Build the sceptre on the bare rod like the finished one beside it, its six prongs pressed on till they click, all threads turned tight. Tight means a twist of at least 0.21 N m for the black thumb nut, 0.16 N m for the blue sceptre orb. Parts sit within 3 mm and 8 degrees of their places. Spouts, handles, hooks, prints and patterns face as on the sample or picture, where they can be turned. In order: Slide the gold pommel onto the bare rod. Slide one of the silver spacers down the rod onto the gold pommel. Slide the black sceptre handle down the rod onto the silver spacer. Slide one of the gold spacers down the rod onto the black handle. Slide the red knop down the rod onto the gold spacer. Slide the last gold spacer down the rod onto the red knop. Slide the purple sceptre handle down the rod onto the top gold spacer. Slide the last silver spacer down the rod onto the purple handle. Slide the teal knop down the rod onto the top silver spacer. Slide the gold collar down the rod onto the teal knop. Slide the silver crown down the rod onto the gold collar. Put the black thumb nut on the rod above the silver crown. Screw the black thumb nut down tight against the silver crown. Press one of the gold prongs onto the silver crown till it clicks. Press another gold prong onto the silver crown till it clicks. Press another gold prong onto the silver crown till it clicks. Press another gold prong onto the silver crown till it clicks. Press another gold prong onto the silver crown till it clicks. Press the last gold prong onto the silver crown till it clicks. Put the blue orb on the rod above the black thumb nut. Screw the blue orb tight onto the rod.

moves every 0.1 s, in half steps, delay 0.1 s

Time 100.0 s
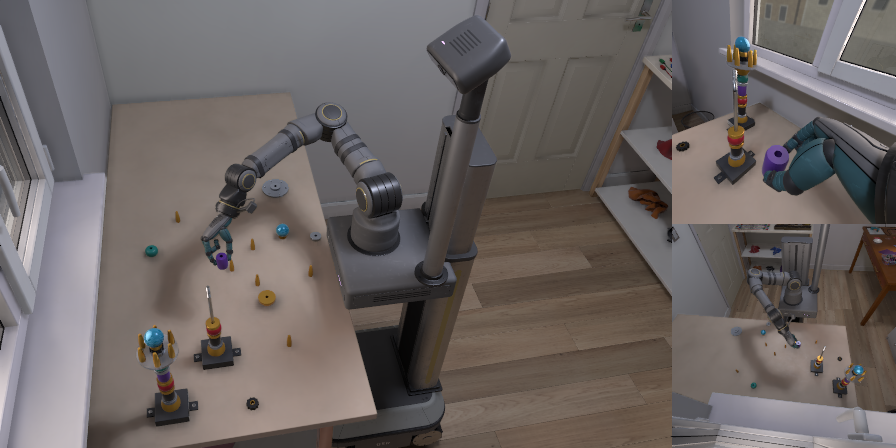C545 R438808519523586454410501455014t514520604i512555605m506538553e505761610

R482396382500516500500
R488398384501518503500
R494406396501516503500
R497422414501514503500
R499444441501510503500
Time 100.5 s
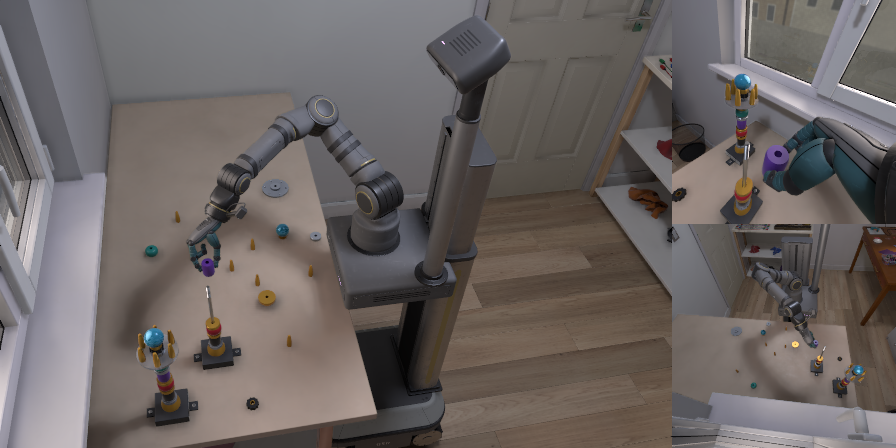C545 R435789498518586453406501465014t514520604i512555606m506538553e498745593

R499468467
R499486487500504500500t500512497
hold
hold
hold
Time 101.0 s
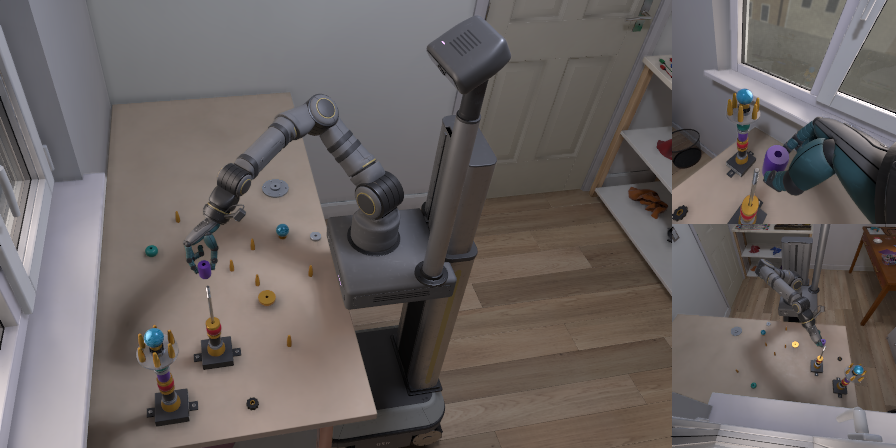C545 R435785493516587453405500468014t513520604i512555606m506538553e498742589

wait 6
R499500502
hold
hold
R506502485
R512504472
R512514466e491494479
R509522473
R504528484
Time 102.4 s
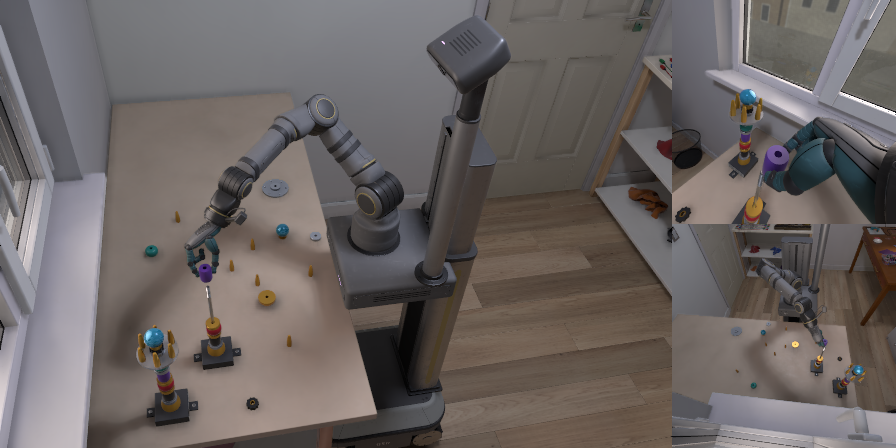C545 R437786490516587453405500468014t513520604i512555606m506538553e498741587

R503528493
hold
R500510500
hold
hold
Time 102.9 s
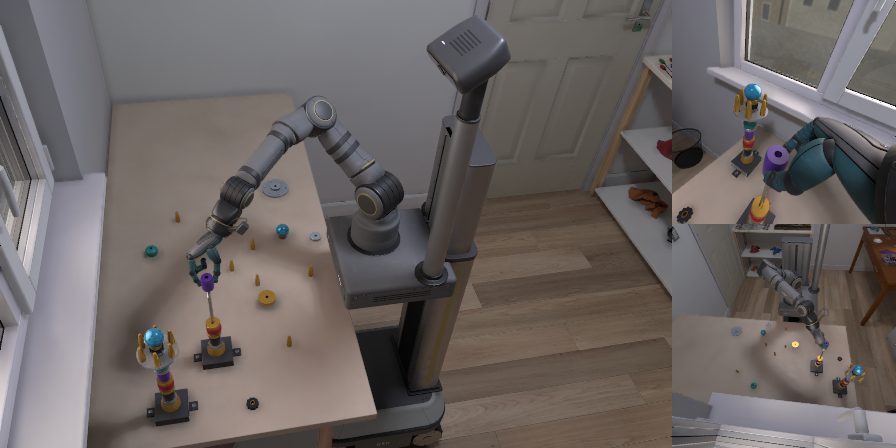C545 R437791488516587453405500468014t513520604i512555606m506538553e497741586

hold
R499522502
R502544501
R502554501
R500548500
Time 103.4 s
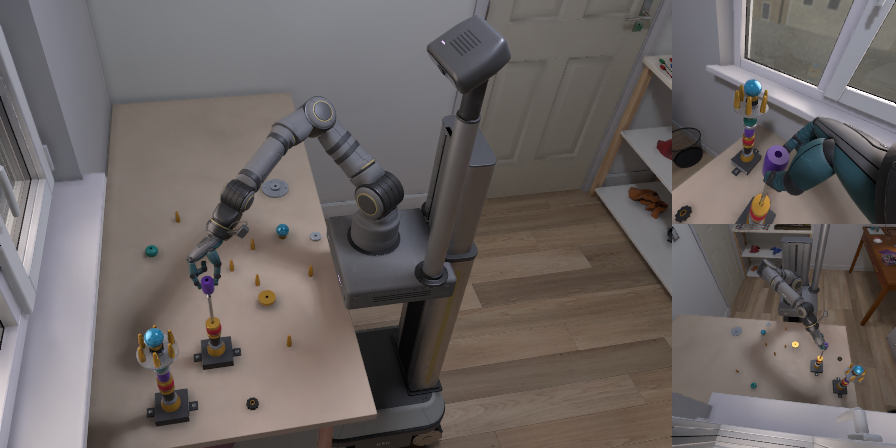C545 R437796488516587453405500468014t513520604i512555606m506538553e497741585

R498532499
R497520501
hold
R497504501
hold
